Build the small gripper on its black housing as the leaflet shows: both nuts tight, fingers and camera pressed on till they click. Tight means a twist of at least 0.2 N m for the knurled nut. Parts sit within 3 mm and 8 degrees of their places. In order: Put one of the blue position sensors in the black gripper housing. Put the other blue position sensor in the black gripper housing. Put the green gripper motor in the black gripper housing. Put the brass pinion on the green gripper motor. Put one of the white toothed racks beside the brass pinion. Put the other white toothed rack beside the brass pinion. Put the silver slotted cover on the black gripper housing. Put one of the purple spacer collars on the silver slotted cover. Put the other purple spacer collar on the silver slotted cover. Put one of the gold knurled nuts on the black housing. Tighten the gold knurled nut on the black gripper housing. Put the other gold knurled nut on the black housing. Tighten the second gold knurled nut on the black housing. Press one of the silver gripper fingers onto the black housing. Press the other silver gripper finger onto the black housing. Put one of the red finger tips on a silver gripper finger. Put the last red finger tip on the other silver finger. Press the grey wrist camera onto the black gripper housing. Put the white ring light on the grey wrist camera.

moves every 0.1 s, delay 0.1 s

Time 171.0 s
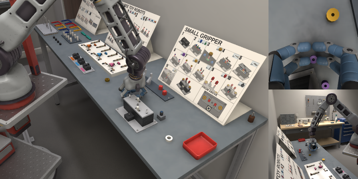C534 R501656463489594532595500531001t518489628i518506627m482514630r482486630e456517441

R500484500
R500488500
hold
hold
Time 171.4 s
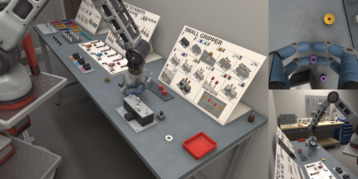C534 R501650463490594532595500531001t518489628i518506627m482514630r482486630e453513441

R500493497500502500500
R499484493500504500500
R497474484501508500500
R496470476501511500500
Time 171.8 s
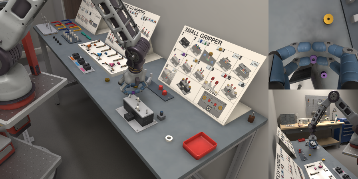C534 R501647462490594533596500528001t518489628i518506627m482514630r482486630e451511440

R495467470501514500500
R495471471500514500500
R497487479500510500500
R498504489500505501500
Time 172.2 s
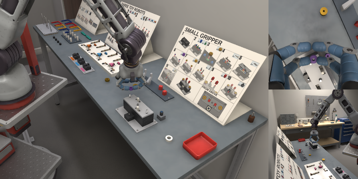C534 R499634451497594535599499511001t518489628i518506627m482514630r482486630e440503434

R500509496
hold
hold
R500505499499500500500
